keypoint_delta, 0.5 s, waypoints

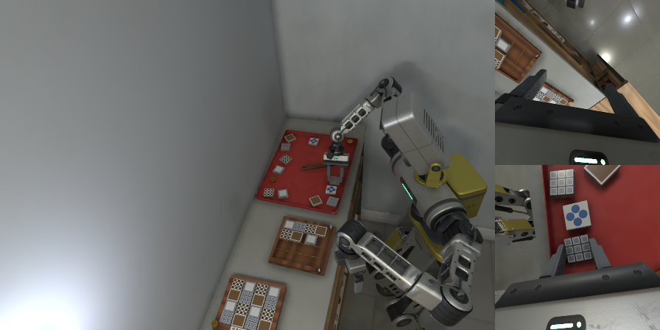R 169 1446 1274, -13 86 -48, -96 0 27, 44. L 127 1169 645, 0 100 0, 19 0 -98, 110. Base. Camera 1466, -12 71 70, 99 16 0

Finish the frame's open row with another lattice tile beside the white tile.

R494459489492500503509500498 L500500500 B500500500
